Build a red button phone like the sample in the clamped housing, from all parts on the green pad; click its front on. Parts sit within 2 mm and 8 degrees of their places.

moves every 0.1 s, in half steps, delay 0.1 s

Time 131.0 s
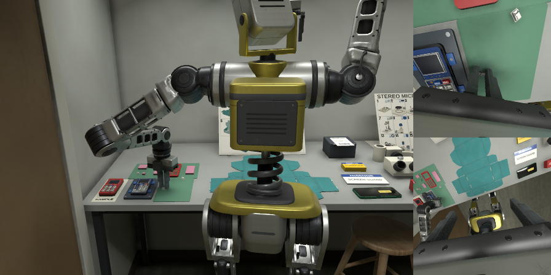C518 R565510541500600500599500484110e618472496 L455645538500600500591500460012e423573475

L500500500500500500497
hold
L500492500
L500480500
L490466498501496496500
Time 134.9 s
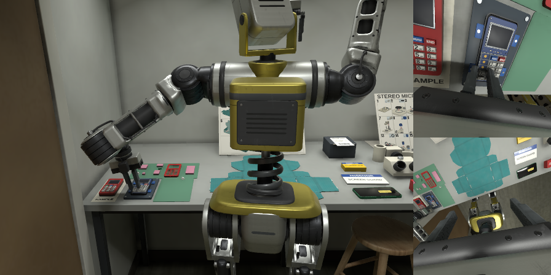C518 R565510541500600500599500484110e618472496 L428641530522598503598479497020e427573458

L500498500
L500488500
L499476504500498500500
L496474520501492504500
L493480541498486508500
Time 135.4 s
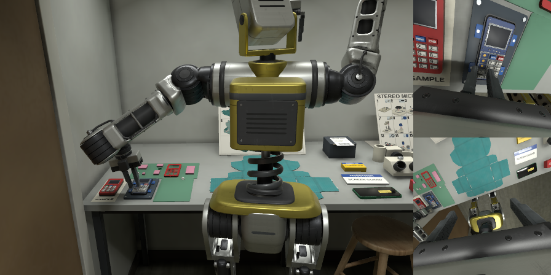C518 R565510541500600500599500484110e618472496 L428638530521598503598479497020e426572458

L490486572498480510500
L485490595497476512500
L485494603495474511500
L485498603495476511500
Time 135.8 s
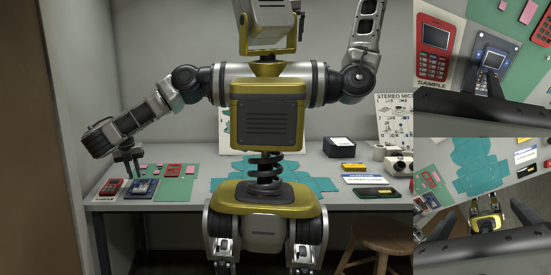C518 R565510541500600500599500484110e618472496 L426635545514599504598486512020e423572471

L483502595497478512500e498490600
L483506586497478512500e511500590
L488512575496480509500
L493522562496482507500
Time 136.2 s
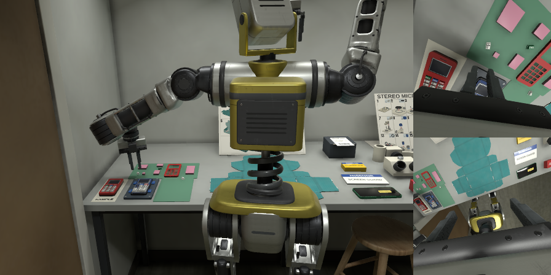C518 R565510541500600500599500484110e618472496 L422635568504600502595496531020e424571497

L497528542497486505500
L499526522499494504500
L502518509
hold
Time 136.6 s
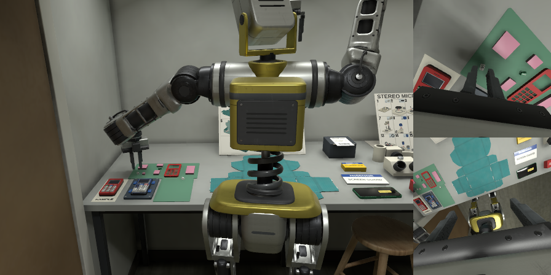C518 R565510542500600500599500484110e618472496 L420640575500600499592500539020e428575504

hold
hold
hold
L500510498500492500493
L500518498500486500500
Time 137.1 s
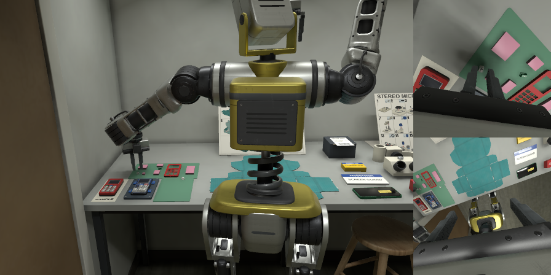C518 R565510541500600500599500484110e618472496 L421641576500600500592500539020e428575505

L500514500500490500500
L500506502
L500506500
L500510500
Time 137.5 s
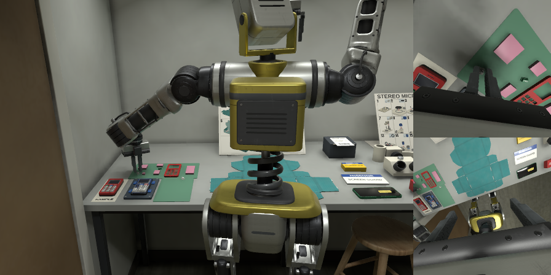C518 R565510542500600500599500484110e618472496 L421643575500600500589500545013e429577505

L500508500
hold
hold
L500500500500500500497
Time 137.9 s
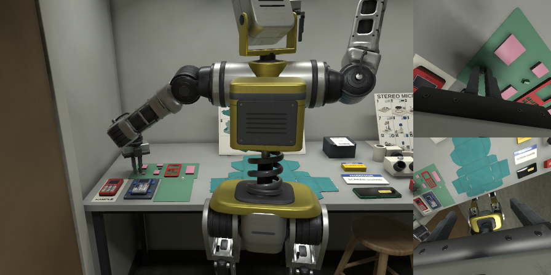C518 R565510542500600500599500484110e618472496 L421645575500600500589500545013e430577505

hold
L500500500500500500497
hold
L500500500500500500497
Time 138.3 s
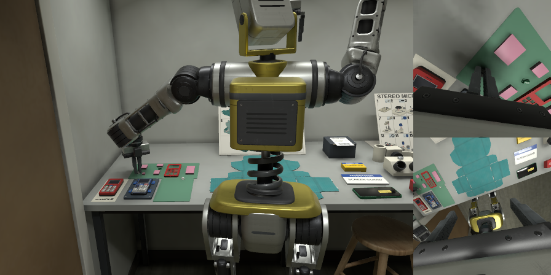C518 R565510541500600500599500484110e618472496 L421645575500600500589500545008e430577505

hold
L500498500
L500486500
L499472496500496500500
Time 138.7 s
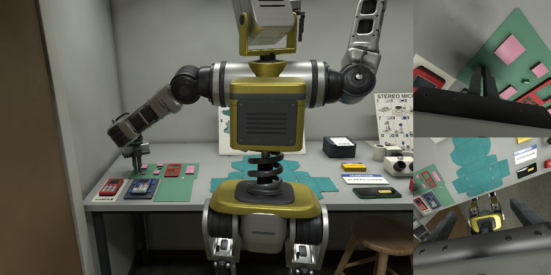C518 R565510542500600500599500484110e618472496 L421644575500600500589500545007e430577505

L502460480501480504500
L507452461500464510500
L509466432499448516500
L512484410496438518500
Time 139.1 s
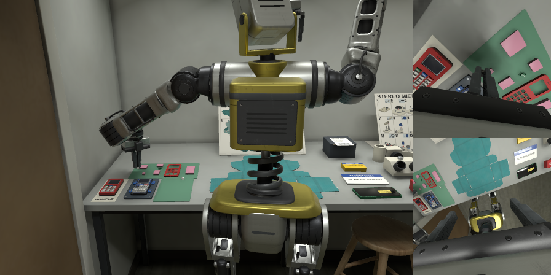C518 R565510541500600500599500484110e618472496 L422635569494600500579505561007e426574499

L514494399494436517500
L514498399492436517500
L515506397490434516500
L514510401488436516500
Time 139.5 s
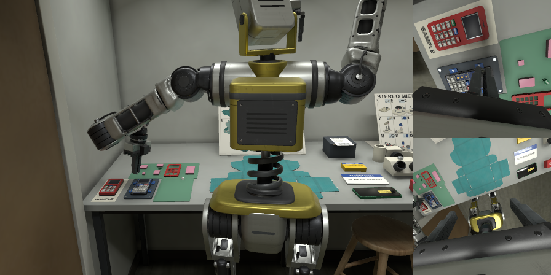C518 R565510541500600500599500484110e618472496 L425634548484598490541516590007e422572484

L511510421487444512500
L508510446488454508500e507508485
L505514470493472505500e497494497
L501514486e494490501
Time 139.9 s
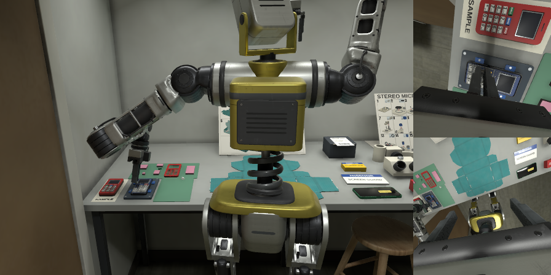C518 R565510541500600500599500484110e618472496 L427636533482595476502525597007e424575476

L501508494e496494501
hold
hold
hold
L500508502
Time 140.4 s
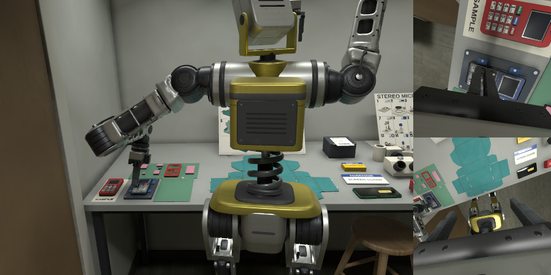C518 R565510542500600500599500484110e618472496 L427638532482595475501526597007e423574476

L500514502
L500512500
L500506498
L502504500
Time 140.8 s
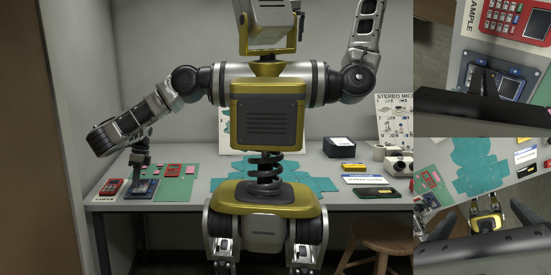C518 R565510542500600500599500484110e618472496 L427640532482595475501526597007e423574476

L504502501
L502500500501498496500
L500500500502498490500
L500502500503498486500
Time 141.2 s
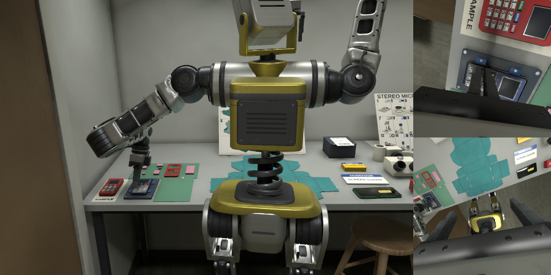C518 R565510542500600500599500484110e618472496 L428640532485596475501525597007e424575476

L500502500503498486500
L498502500503498486500
L498500500503500488500
L500500500502500492500
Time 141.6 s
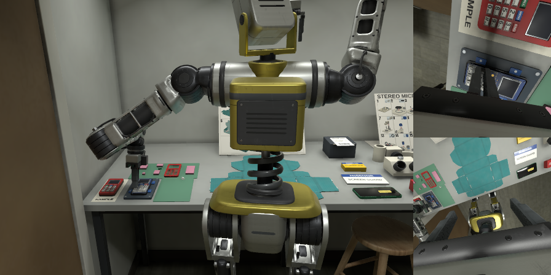C518 R565510541500600500599500484110e618472496 L427641532496597478502522597007e424575473

L500500502
hold
hold
hold
L500500500498500500505
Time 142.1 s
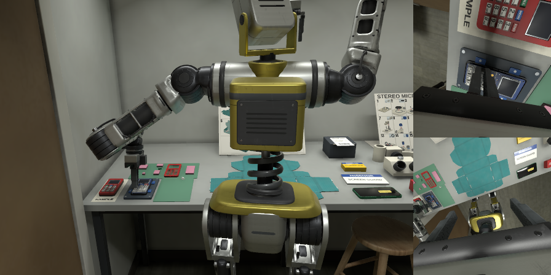C518 R565510542500600500599500484110e618472496 L427641532497597478502522597007e424575473

hold
L500500500500500500500
hold
L500496500
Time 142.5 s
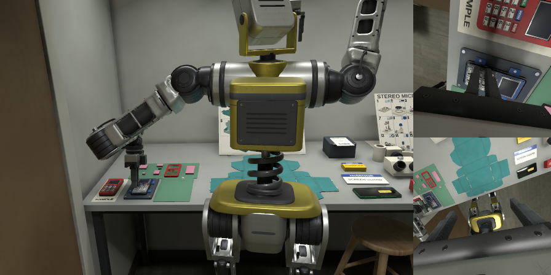C518 R565510542500600500599500484110e618472496 L427641532498597477502523597012e424575474

L500490500
L502486500513500499500
L502484500538500494500
L500486500542500495500
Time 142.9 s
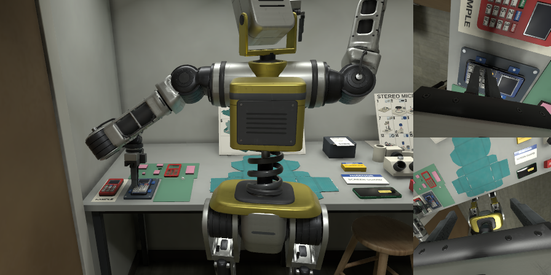C518 R565510542500600500599500484110e618472496 L428639532498598481502519598012e424575471

L497492497
hold
L500502502500500500500
hold
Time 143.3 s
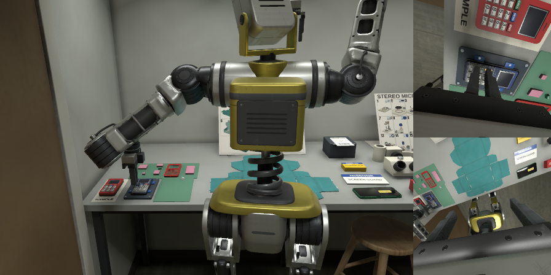C518 R565510542500600500599500484110e618472496 L427637532500600500503500600012e428576460

L507496504500514500508
L516492510500542500500
L531490519500566500500
L547490527500582500500e471468539
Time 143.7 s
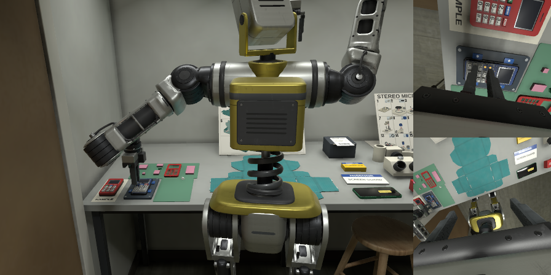C518 R565510541500600500599500484110e618472496 L429636533500600500517500599020e427575461

L558492533500592500500e468464550
L560494534500594500500e471464559
L558494535500594498500e476468564
L558496535500594498500e483472568
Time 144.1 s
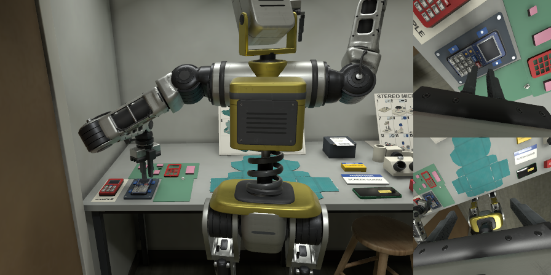C518 R565510541500600500599500484110e618472496 L441634540499600500574501567020e420567472

L560498536500592498500
L558500533500592500500
L558502533500592500500
L558504535500594498500
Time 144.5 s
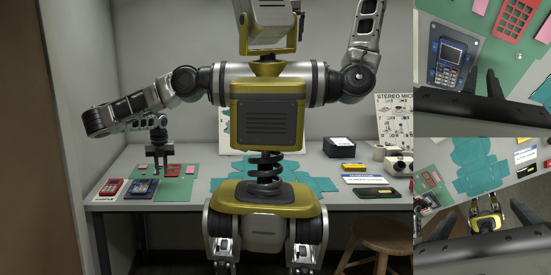C518 R565510542500600500599500484110e618472496 L455634548499600500600501493020e419564490

L560506536500594498500
L560506534500594500500
L553512530500588500500
L538520523500576498500
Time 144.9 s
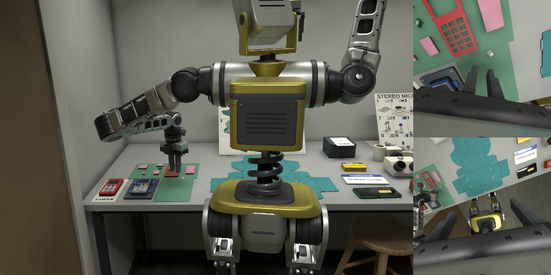C518 R565510541500600500599500484110e618472496 L466635555500600500577500436020e423571498

L524524513500554498500
L513522507500524500500
L507516504
hold
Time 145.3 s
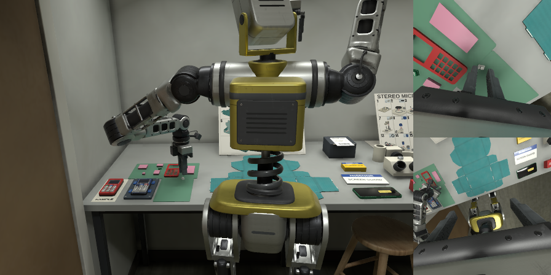C518 R565510541500600500599500484110e618472496 L472640559500600499546499411020e428576503

hold
hold
L500516500502496500500
L500528500502492500500
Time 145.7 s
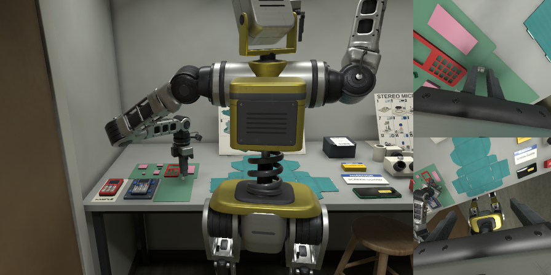C518 R565510541500600500599500484110e618472496 L473641559500600500546500411020e428576503

L500522500500494500500
hold
hold
hold
L500500500500500500497
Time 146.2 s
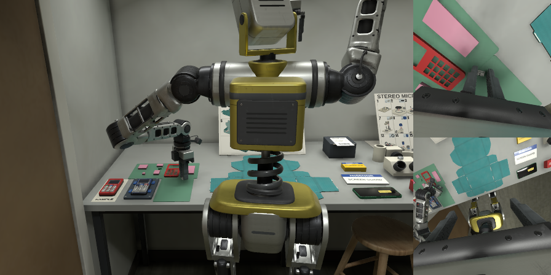C518 R565510541500600500599500484110e618472496 L473645559500600500549500413020e429578502

hold
L498500500500500500497
hold
L500500500500500500497
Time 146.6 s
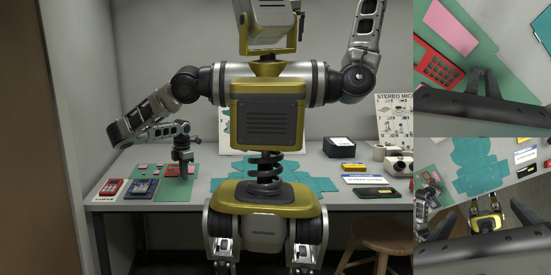C518 R565510541500600500599500484110e618472496 L472645559500600500549500413014e429578502

hold
L500500500500500500497
hold
L500492500
L500480500
L491466496499490496500
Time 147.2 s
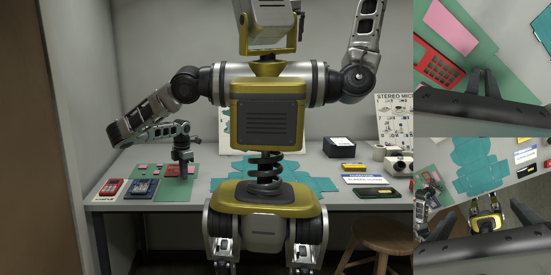C518 R565510542500600500599500484110e618472496 L472644559500600500549500413012e429577502

L470454485498472489500
L452458475499462487500e454442459
L441476469499460485500e450422456
L436490465499460485500e447380472
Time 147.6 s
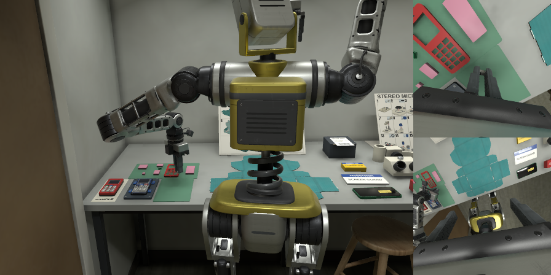C518 R565510542500600500599500484110e618472496 L467636556506600500563496423012e422569497

L437494468501462486500e456338503
L445498471501466486500e482324535
L449500472503468488500e505352542
L442498475504466491500
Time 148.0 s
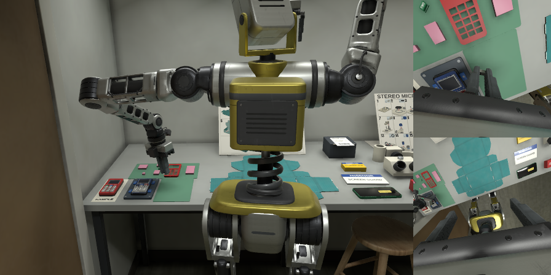C518 R565510541500600500599500484110e618472496 L454634548516599503582488444012e414538497

L439500472505464489500
L434504467507460487500
L430506466509458488500
L435508469509458488500
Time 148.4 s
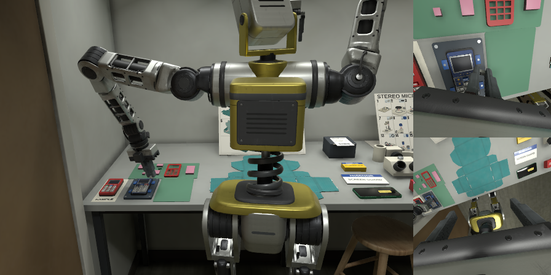C518 R565510542500600500599500484110e618472496 L440635542522597512593483468012e416520500

L449510472507458487500
L469512481504472491500
L486514489
L495512495500498500500
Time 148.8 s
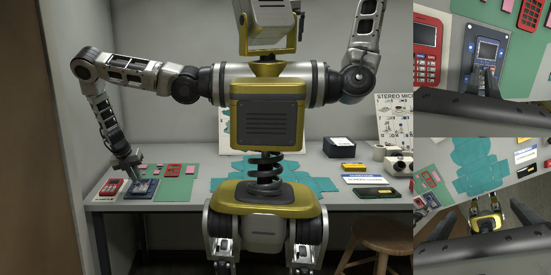C518 R565510541500600500599500484110e618472496 L429637536525593525597476494012e414521490

hold
hold
hold
L500506500
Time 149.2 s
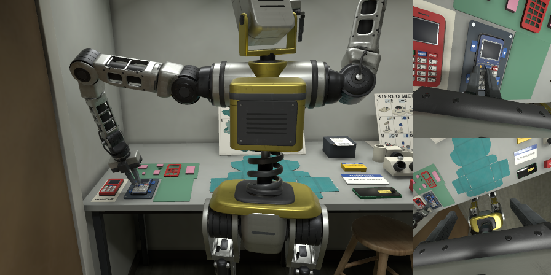C518 R565510541500600500599500484110e618472496 L429638536525594525597476494012e414522490

L500512500
L500512500
L500508500
L498504498
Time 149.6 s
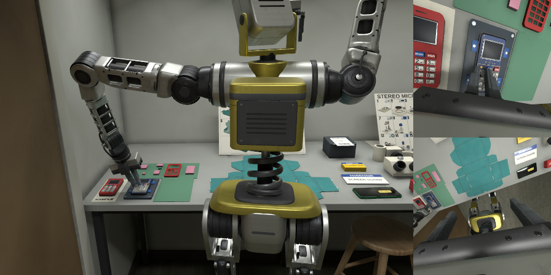C518 R565510541500600500599500484110e618472496 L429640536525594525597476494012e414524491

L499502496498500502500
L498502498492500500500
L500502500487502501500
L502502500483502502500
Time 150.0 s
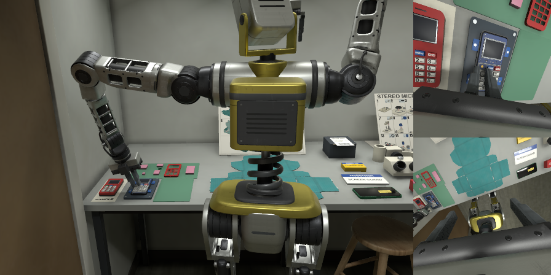C518 R565510541500600500599500484110e618472496 L428640536524595520597476494012e414523493

L502504500479502504500
L502504502479502504500
L500502502481502504500
L498502502
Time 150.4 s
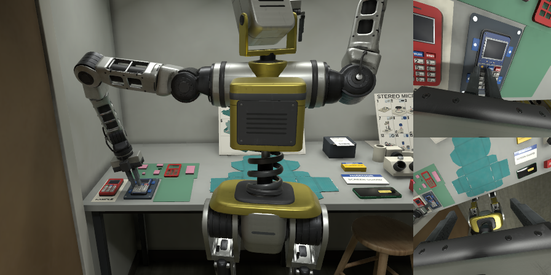C518 R565510542500600500599500484110e618472496 L429641536522597506597478496012e415524496

hold
L498500502500500500500
hold
hold
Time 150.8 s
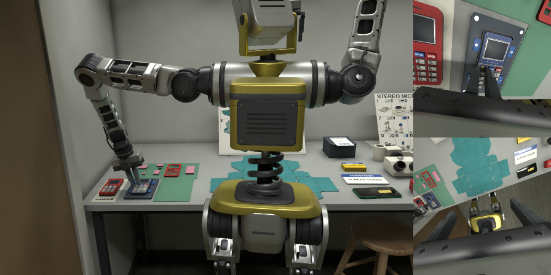C518 R565510541500600500599500484110e618472496 L428641536522598503598478497012e414526496

L500500502500500500508
hold
hold
hold
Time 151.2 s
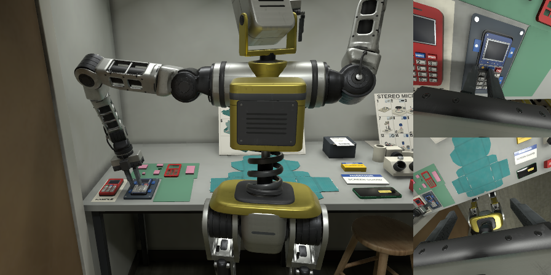C518 R565510542500600500599500484110e618472496 L428641536522598503598478497020e414526496

L500498498
L500488498
L502478502500504500500e505474505
L505476513502526502500
L509480524501554504500
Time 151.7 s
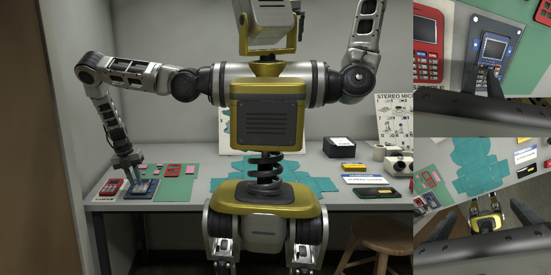C518 R565510541500600500599500484110e618472496 L428637536522598502597479493020e415522497

L515486542501576506500
L518492557501588506500
L519494564503590507500
L519494564505590507500
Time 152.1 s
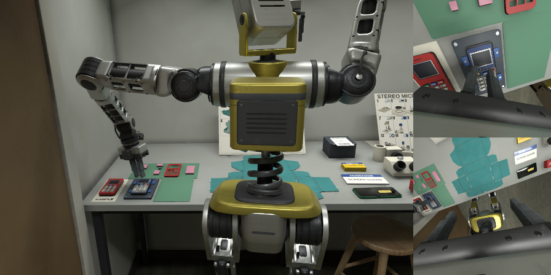C518 R565510541500600500599500484110e618472496 L431635545517598493583482447020e414531497

L519496562507592508500
L519498564507592506500
L521500564507592504500
L521502562509592504500
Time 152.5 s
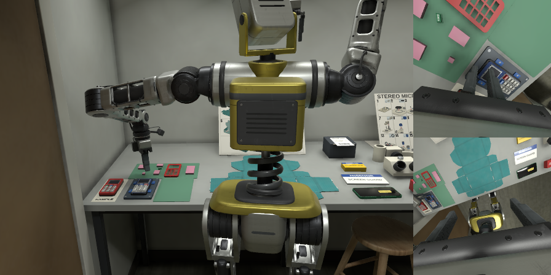C518 R565510541500600500599500484110e618472496 L435634559506599490530488405020e417553499

L521504562510592502500
L521506562508592500500
L521508564509592498500
L519510562509592498500
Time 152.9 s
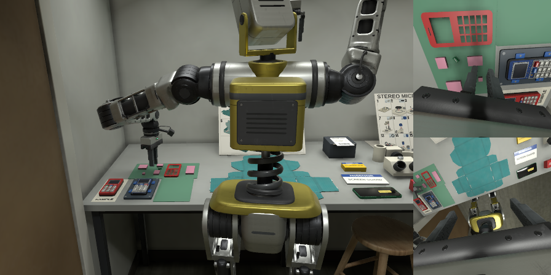C518 R565510541500600500599500484110e618472496 L440635573499600494462494408020e423564507

L516516549507582497500
L511522533505566497500
L506524520503538497500
L504520509502514498500
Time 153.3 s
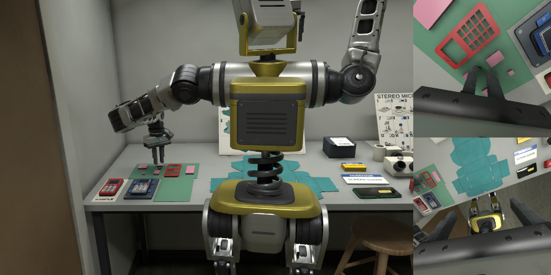C518 R565510542500600500599500484110e618472496 L443638583500600499416499446020e429568515

L502510502
hold
L500500500
hold
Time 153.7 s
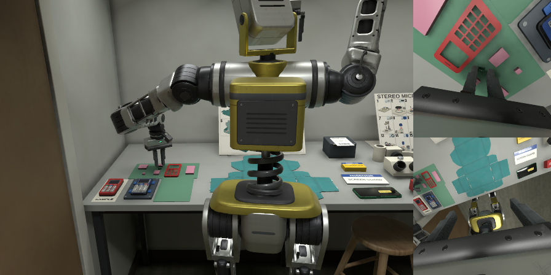C518 R565510541500600500599500484110e618472496 L444641584500600500413500451020e430570515

L500502500500498500500
L500516500500496500500
L500528500500494500500
L500522500
hold
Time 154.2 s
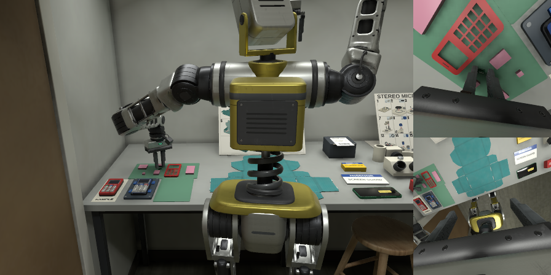C518 R565510542500600500599500484110e618472496 L444644584500600500414500449020e431571516

hold
hold
L500500500500500500497
hold
